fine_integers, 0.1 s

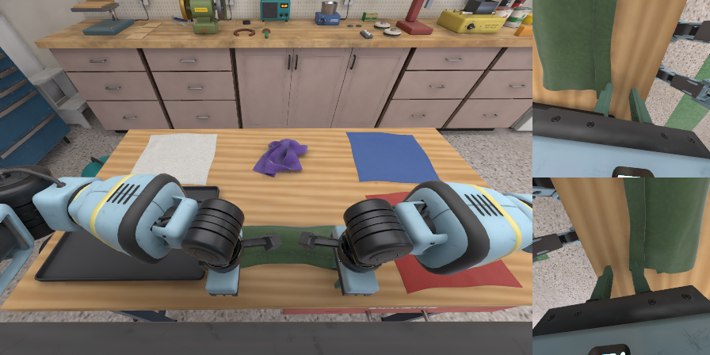R 304 -157 886, 1 -2 -100, 100 -1 1, 31. L 303 71 886, 1 -1 -100, -100 1 -1, 30. Base. Head 0 49. Camera 167 0 1360, 66 0 -75, 0 -100 0
30383,-15714,88617,22156,21919,-62,3098,30307,7072,88598,-22070,22351,-155,2975,0,0,0,-12,8491

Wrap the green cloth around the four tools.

30709,-16181,90393,22173,21933,-101,3798,30520,6926,90367,-22075,22385,-102,3575,5,9,0,-5,8487
